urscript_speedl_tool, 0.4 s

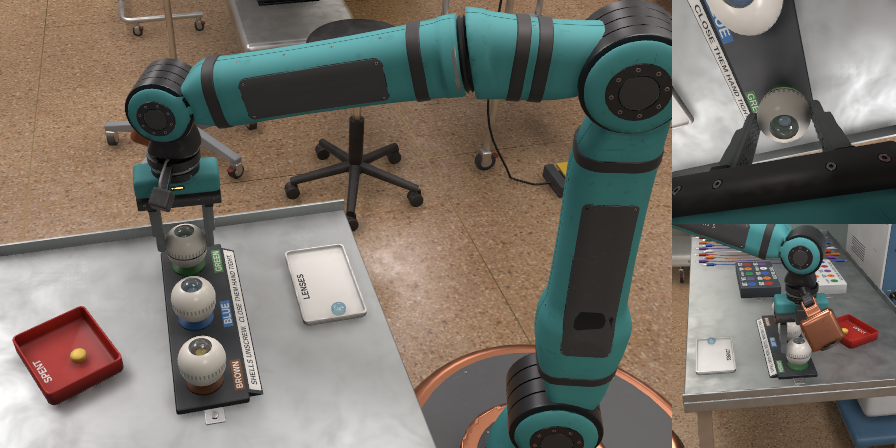R -204 735 867, 0 100 -1, -98 0 -19, 57. Camera 1655, 1 63 78, 100 -1 0

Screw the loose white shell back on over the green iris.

speedl(in_tool([0.002, 0.000, 0.001, -0.01, -0.01, 2.07]), a=5)
rq_move(143)
